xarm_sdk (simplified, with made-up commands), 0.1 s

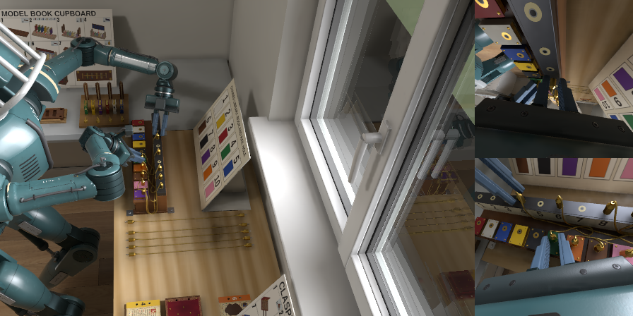R 367 215 89, 58 40 -71, 56 -83 -1, 17. L 421 321 112, -8 -64 -77, 99 -13 0, 17. Base. Camera 601 -1062 1349, 5 72 -69, 100 1 8
right.set_servo_cartesian([366.8, 215.2, 88.7, -178.9, -44.8, 33.3])
right.set_gripper_position(132)
left.set_servo_cartesian([420.6, 320.5, 111.8, 179.8, 40.1, 82.6])
left.set_gripper_position(132)
base.move(0.0, 0.0, 0.0)

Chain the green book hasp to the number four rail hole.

right.set_servo_cartesian([363.5, 211.5, 97.7, -178.9, -44.8, 33.3])
left.set_servo_cartesian([421.0, 324.1, 120.9, 179.4, 39.7, 82.4])
base.move(0.0, -0.3, 0.0)
